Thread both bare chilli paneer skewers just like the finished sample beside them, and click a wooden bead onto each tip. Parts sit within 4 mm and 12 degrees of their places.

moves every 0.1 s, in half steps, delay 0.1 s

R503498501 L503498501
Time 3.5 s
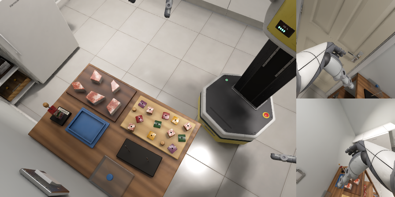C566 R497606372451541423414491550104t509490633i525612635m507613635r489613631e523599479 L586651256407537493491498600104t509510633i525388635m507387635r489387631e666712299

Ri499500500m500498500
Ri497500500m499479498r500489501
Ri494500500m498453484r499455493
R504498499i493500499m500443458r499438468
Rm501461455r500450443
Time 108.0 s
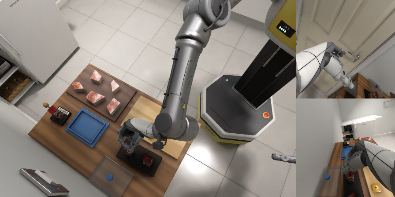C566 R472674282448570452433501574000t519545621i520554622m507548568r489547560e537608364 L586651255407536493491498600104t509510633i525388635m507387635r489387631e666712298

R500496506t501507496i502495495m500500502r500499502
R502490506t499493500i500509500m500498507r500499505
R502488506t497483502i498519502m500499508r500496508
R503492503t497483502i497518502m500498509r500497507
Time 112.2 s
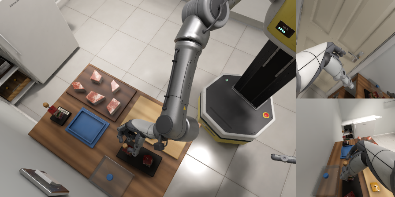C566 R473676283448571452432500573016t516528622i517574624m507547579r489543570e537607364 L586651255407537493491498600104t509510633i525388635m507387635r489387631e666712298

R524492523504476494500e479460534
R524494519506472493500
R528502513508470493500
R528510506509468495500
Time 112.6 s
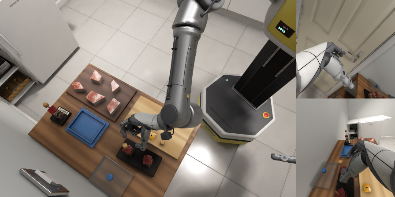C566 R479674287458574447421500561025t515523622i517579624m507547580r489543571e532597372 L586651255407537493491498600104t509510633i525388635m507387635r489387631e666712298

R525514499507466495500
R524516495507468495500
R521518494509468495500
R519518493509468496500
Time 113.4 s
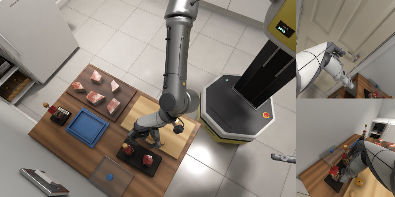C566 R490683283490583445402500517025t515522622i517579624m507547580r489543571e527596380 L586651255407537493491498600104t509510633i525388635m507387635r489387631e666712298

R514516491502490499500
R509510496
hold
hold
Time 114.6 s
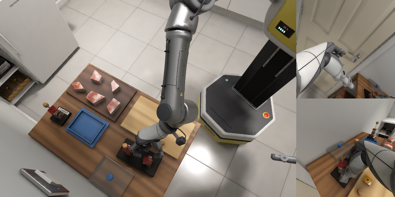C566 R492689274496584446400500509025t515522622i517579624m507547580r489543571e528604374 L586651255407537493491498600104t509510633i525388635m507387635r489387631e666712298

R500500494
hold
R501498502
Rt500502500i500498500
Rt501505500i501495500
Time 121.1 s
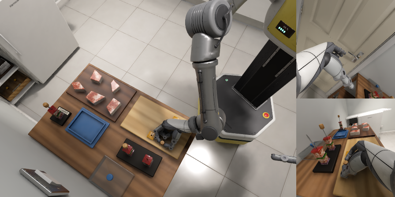C566 R506706291456570443421500561006t517535622i519568623m507547580r489543571e540611361 L586651255407537493491498600104t509510633i525388635m507387635r489387631e666712298

R501496502t500502499i500498499m500500499r500500499
R501484502t500504498i500496498m500500496r500500497
R498470501
R497450497t500505499i501495499m500500497r500500497
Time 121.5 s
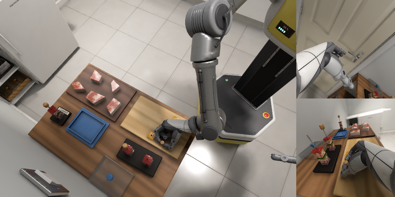C566 R506705291456570443421500561004t517536622i518567623m507547579r489543570e540610361 L586651255407537493491498600104t509510633i525388635m507387635r489387631e666712298

R493434492t500505499m500500497r500500497
R485418482t500504499m500500497r500500497
R477408474t500504499i501496498m500500497r500501497
R469408465t500504499m500500497r500501497
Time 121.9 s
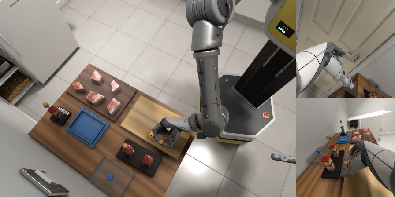C566 R504691288456570443421500561004t517537622i519566624m507547574r489543566e539602363 L586651255407537493491498600104t509510633i525388635m507387635r489387631e666712298

R463418459
R462438457t500505499i500496498m500501497r500501498
R465458458
R472478466
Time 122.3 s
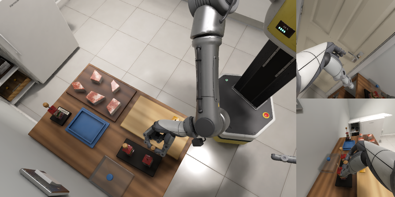C566 R496674279456570444421500562004t517537622i519566623m507548571r489545563e540596364 L586651255407537493491498600104t509510633i525388635m507387635r489387631e666712298

R478492476
R489500489
hold
hold
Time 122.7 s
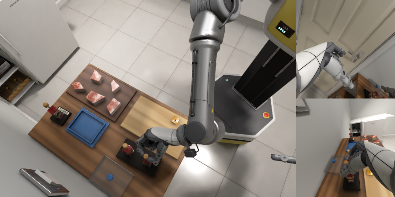C566 R491672272456570443421500561004t517537622i518566623m507548569r489545562e542600362 L586651255407537493491498600104t509510633i525388635m507387635r489387631e666712298

R501500504
R501502504
R501504504
R501506504
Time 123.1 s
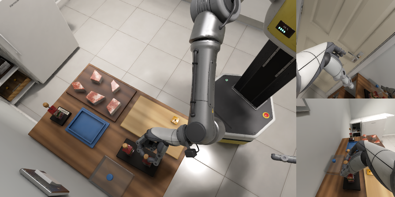C566 R492672272456570443421500561004t517537622i518566623m507548569r489545562e542600361 L586651255407537493491498600104t509510633i525388635m507387635r489387631e666712298

R501506504
R501506504
R501508504t500504498r500501500
R501508504t500503499i501497499
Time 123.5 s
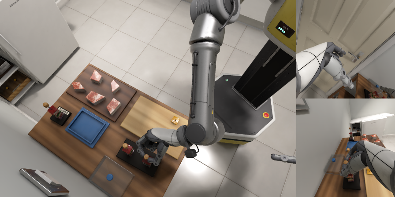C566 R492674272456570443421500561004t517537622i518566623m507548569r489545562e542601361 L586651255407537493491498600104t509510633i525388635m507387635r489387631e666712298

R501508504t500501500i500499500r500499500
R500508504t500500501i500501500r500499500
R499506503t500499500
R501500502i500501500
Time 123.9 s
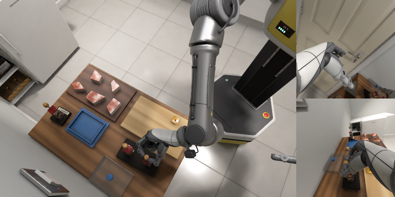C566 R492676272456570443421500561005t517536623i518567624m507548569r489545562e542603361 L586651255407537493491498600104t509510633i525388635m507387635r489387631e666712298

R501498504t500499500i500501500
Rt499497500i499503500
Rt499496500i499503500
Ri500502500m500500501r500500501
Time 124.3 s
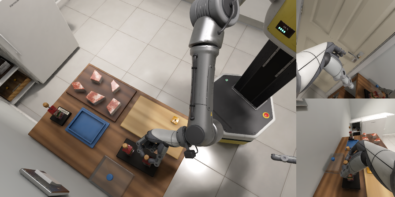C566 R492677272456570443421500561008t517534623i518569624m507548569r489545562e542603361 L586651255407537493491498600104t509510633i525388635m507387635r489387631e666712298

Rt500498500m500499505r500499505
R501490504m500499508r500499506
R501484504m500499507r500499506
R498478505m500500505r500499504
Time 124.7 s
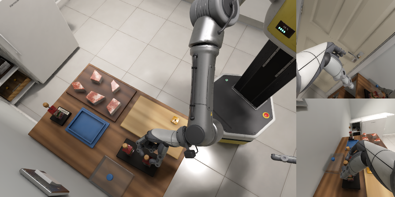C566 R492676272456570443421500561012t516531623i518571624m507547575r489544566e542603361 L586651255407537493491498600104t509510633i525388635m507387635r489387631e666712298

R495476508r500500503
R497484508
Rm500500501
hold
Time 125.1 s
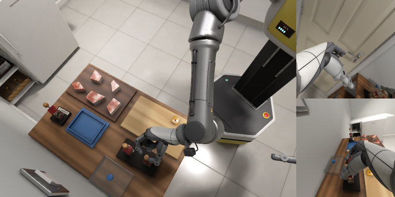C566 R491672273456570443421500561012t516531623i518571624m507547579r489544571e541600362 L586651255407537493491498600104t509510633i525388635m507387635r489387631e666712298

Rt501504500i500497500
Rt501506500i500495500
Rt501506500i500495500
Rt501506500i501495500
Rt501506500i501495500
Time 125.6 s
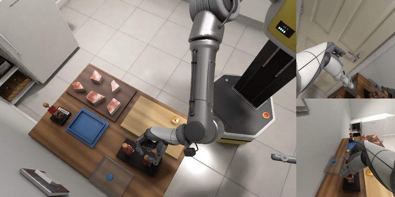C566 R491672273456570443421500561004t517537623i518566624m507547580r489544571e541600362 L586651255407537493491498600104t509510633i525388635m507387635r489387631e666712298

Rt501506500i501495500
Rt501506500i500495500
Ri500495500
R499500503i500495500
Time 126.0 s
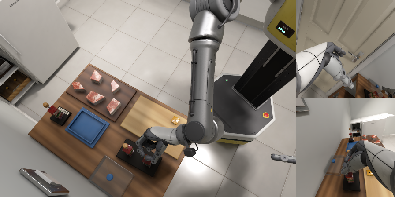C566 R491672273456570443421500561000t519545623i519560624m507547580r489544571e541600362 L586651255407537493491498600104t509510633i525388635m507387635r489387631e666712298

R499506503t501504498i501497498
R501510504t501513494i502488493m500500498r500500498
R501510504t501508496i501493496m500500496r500500497
R501512504t501508497r500500497
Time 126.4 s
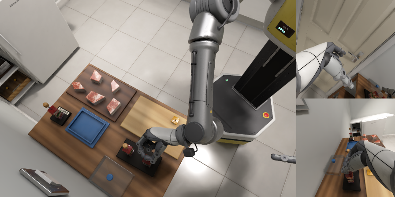C566 R491673273456569443421500561000t519547622i519558623m507547579r489544571e541601362 L586651255407537493491498600104t509510633i525388635m507387635r489387631e666712298

R500516504t502517492i504483490m500500497r500500497
R500520504t504527485i506475482m500500497r500500497
R500522504t504527485i506475482m500500497r500500497
R500524504t503526486m500500497r500501497
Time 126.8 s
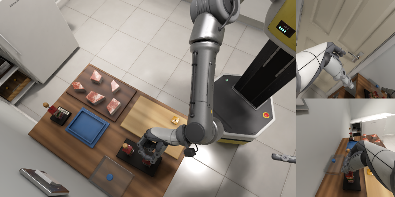C566 R491674273456569443421500561000t519547621i520557623m507547575r489544566e541602361 L586651255407536493491498600104t509510633i525388635m507387635r489387631e666712298

Rt503526486m500500497r500501497
Rt503526486m500500497r500501497
Rt503526486m500500497
Rt503526486m500501497r500501498
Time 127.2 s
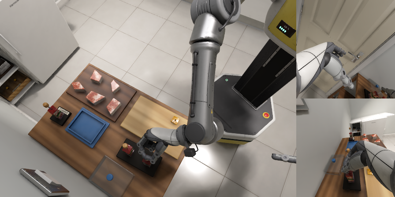C566 R491674272456569443421500561000t519548621i520557622m507547571r489545562e541602361 L586651255407536493491498600104t509510633i525388635m507387635r489387631e666712299

R498518505t502522489i504479487
R498508505t501517493i503484491m500501498r500501498
R498500505t501514494i502487492m499500500r500501500
R500492504t499502498i500497497m499499505r500499504
